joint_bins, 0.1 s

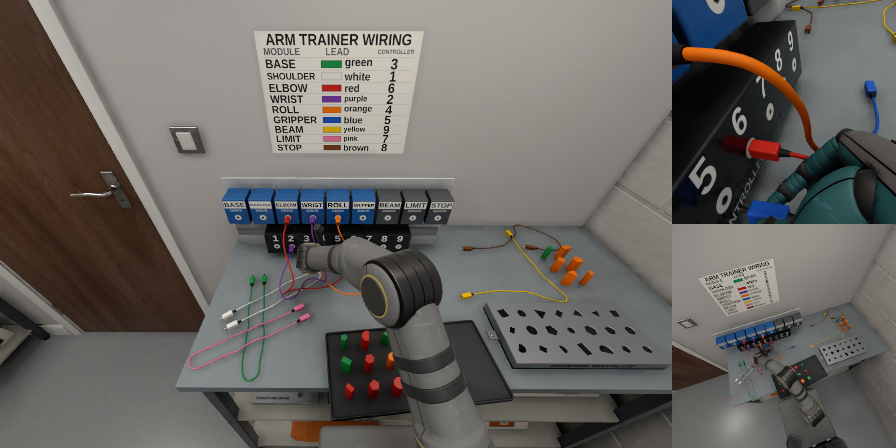R joints -18 43 13 88 108 -51 11, 611 147 59, 75 19 -64, -2 -95 -31, 3, tips 12 27 104, 13 49 106, 5 38 54. Torso joints 534. Base. Camera 25 159 667, 77 -1 -63, -1 -100 0

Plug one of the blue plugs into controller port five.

128 128 128 128 128 128 128 1 128 128 128 128 128 128 128 128 128 128 128 128 128
